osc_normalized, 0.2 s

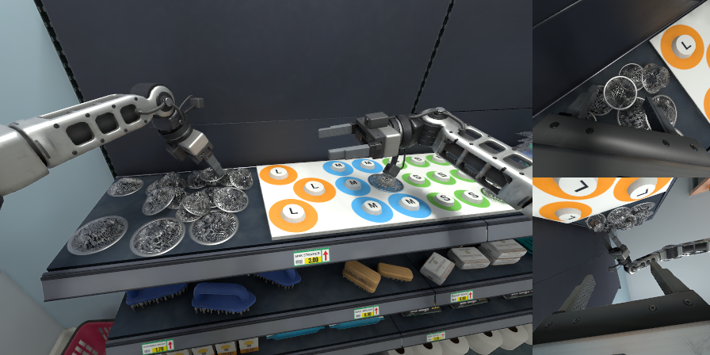R 537 -225 1177, 19 97 -17, -98 19 -2, 97. L 653 49 1084, 33 -34 -88, -76 -65 -3, 81. Base. Head -10 33. Camera 128 -15 1373, 83 -15 -54, -17 -98 0

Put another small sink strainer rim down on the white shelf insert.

[0.000, 0.000, 0.000, 0.000, 0.000, 0.000, -0.77, 0.042, -0.038, -0.102, 0.000, 0.000, 0.000, -0.48, 0.000, 0.000, 0.000, 0.000, 0.000]
